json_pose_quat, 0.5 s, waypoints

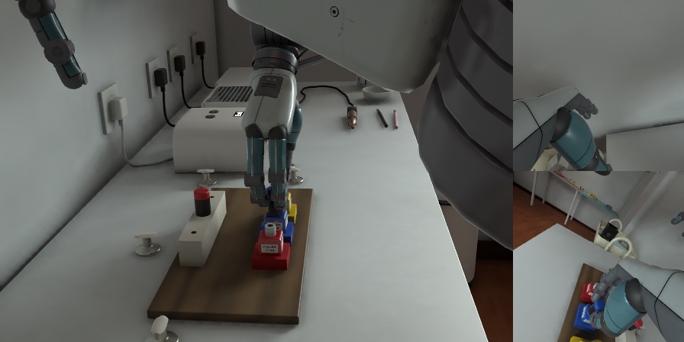R 513 -202 85, 3 4 -100, 54 84 5, 16, tips 21 41 153, 34 77 154, 9 77 154. L 819 -22 309, 0 0 -100, -100 0 0, 119, tips 22 14 152, 30 -130 154, 6 -130 154. Camera 702 543 408, -20 -91 -35, -97 23 -4
{"right": {"position": [0.513, -0.202, 0.085], "rotation": [0.009, 0.279, 0.960, 0.024], "gripper": 0.016, "thumb": [0.021, 0.041, 0.153], "index": [0.034, 0.077, 0.154], "middle": [0.009, 0.077, 0.154]}, "left": {"position": [0.819, -0.022, 0.309], "rotation": [0.000, 0.707, -0.707, 0.000], "gripper": 0.119, "thumb": [0.022, 0.014, 0.152], "index": [0.030, -0.130, 0.154], "middle": [0.006, -0.130, 0.154]}}

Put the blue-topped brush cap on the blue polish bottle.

{"right": {"position": [0.514, -0.206, 0.084], "rotation": [0.005, 0.030, 0.999, 0.025], "gripper": 0.029, "thumb": [0.021, 0.034, 0.153], "index": [0.033, 0.084, 0.154], "middle": [0.009, 0.083, 0.154]}}
